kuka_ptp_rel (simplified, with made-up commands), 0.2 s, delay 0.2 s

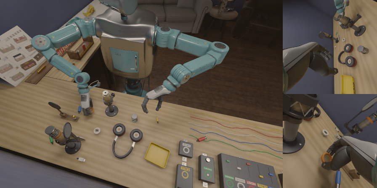R joints 98 40 -119 116 34 -55 88, 489 -135 42, 0 0 -100, 97 24 0, 37, tips 15 18 124, 21 70 125, 4 70 125. L joints 99 80 -87 123 90 -42 -25, 487 268 231, 39 2 -92, -44 88 -17, 42, tips 15 -18 125, 21 -75 126, 4 -76 125. Torso joints 284. Base. Camera 834 302 823, -58 -15 -80, -26 97 0

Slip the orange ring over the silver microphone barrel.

R: PTP_REL {A1 2.83, A2 0.99, A3 1.05, A4 2.04, A5 3.56, A6 -1.23, A7 -1.75}
R: GRIP(22.0)
